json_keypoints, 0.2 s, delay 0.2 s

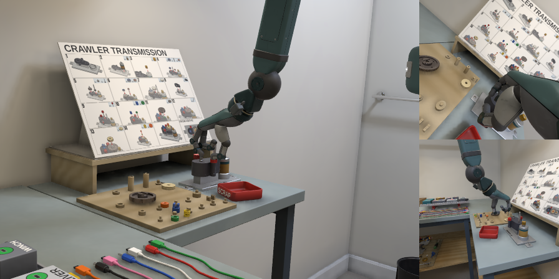R 594 -58 83, 10 6 -99, 97 -24 8, 11, tips 18 29 106, 17 66 108, 6 43 74. Base. Camera 125 1036 336, 39 -91 -17, -92 -40 5
{"arm": {"points": [582.5, -65.5, 202.4, 579.1, -54.6, 82.0, 609.0, -62.0, 84.4], "thumb": [17.7, 28.7, 106.3], "index": [17.5, 65.9, 108.2], "middle": [5.8, 43.3, 74.2]}, "base": [0.0, 0.0, 0.000]}

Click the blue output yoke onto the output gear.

{"arm": {"points": [576.8, 33.9, 200.9, 569.1, 34.9, 80.2, 599.7, 35.7, 82.2], "thumb": [17.5, 28.5, 106.3], "index": [17.4, 64.9, 108.2], "middle": [5.7, 43.4, 74.5]}}
